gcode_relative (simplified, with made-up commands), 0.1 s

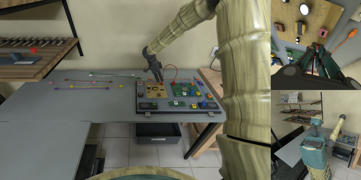R 800 -354 944, -9 -41 -91, 98 -22 0, 9. Base. Head -12 42. Camera 132 -18 1489, 72 -16 -67, -21 -98 0

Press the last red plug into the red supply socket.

G91 G1 X-0.1 Y0.3 Z-2.4 A0.2 B-0.3 C0.0 S0.0
